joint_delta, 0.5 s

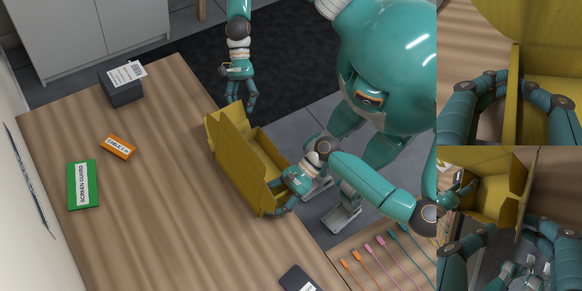R joints 146 100 -135 131 -65 18 -63, 464 -180 105, 37 64 -67, 25 -77 -59, 35, tips 0 -26 146, 12 26 147, -12 25 147. L joints 88 53 -71 120 -160 86 -1, 586 103 30, 80 1 -61, 0 -100 -2, 4, tips 0 15 143, 12 -7 145, -12 -7 146. Torso joints 384. Base. Camera 1042 440 1199, -33 -43 -84, -81 59 2

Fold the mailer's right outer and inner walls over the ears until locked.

R391413675465623512508499t500501500i500496499m500500500 L493491487497465504511496t500490496i500509496m500511495 T499 B500500500
